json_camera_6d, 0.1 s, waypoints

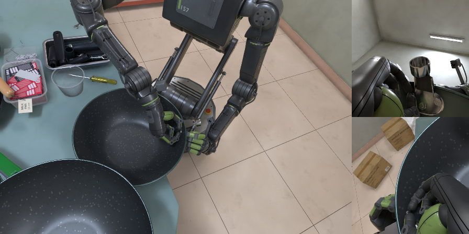R 17 52 770, 76 33 55, -27 94 -20, 0, tips 17 34 106, 19 55 108, 7 44 67, -10 42 59, -22 41 54. L 16 51 768, -83 -30 -47, -47 -8 88, 0, tips 18 -36 107, 19 -57 108, 6 -44 65, -10 -42 58, -22 -41 52. Camera 750, 16 -53 -83
{"right": {"position": [0.017, 0.052, 0.770], "rotation": [0.586, -0.001, -0.811, -0.270, 0.943, -0.196], "gripper": 0.000, "thumb": [0.017, 0.034, 0.106], "index": [0.019, 0.055, 0.108], "middle": [0.007, 0.044, 0.067], "ring": [-0.010, 0.042, 0.059], "little": [-0.022, 0.041, 0.054]}, "left": {"position": [0.016, 0.051, 0.768], "rotation": [0.302, -0.950, 0.079, -0.471, -0.077, 0.879], "gripper": 0.000, "thumb": [0.018, -0.036, 0.107], "index": [0.019, -0.057, 0.108], "middle": [0.006, -0.044, 0.065], "ring": [-0.010, -0.042, 0.058], "little": [-0.022, -0.041, 0.052]}}

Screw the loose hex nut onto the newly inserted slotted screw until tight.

{"right": {"position": [0.017, 0.054, 0.769], "rotation": [0.584, -0.001, -0.811, -0.273, 0.942, -0.197], "gripper": 0.000, "thumb": [0.017, 0.038, 0.105], "index": [0.019, 0.053, 0.106], "middle": [0.007, 0.044, 0.067], "ring": [-0.010, 0.041, 0.059], "little": [-0.021, 0.040, 0.055]}, "left": {"position": [0.015, 0.052, 0.769], "rotation": [0.302, -0.950, 0.078, -0.471, -0.077, 0.879], "gripper": 0.000, "thumb": [0.021, -0.056, 0.094], "index": [0.022, -0.038, 0.095], "middle": [0.006, -0.044, 0.065], "ring": [-0.010, -0.042, 0.058], "little": [-0.021, -0.041, 0.053]}}
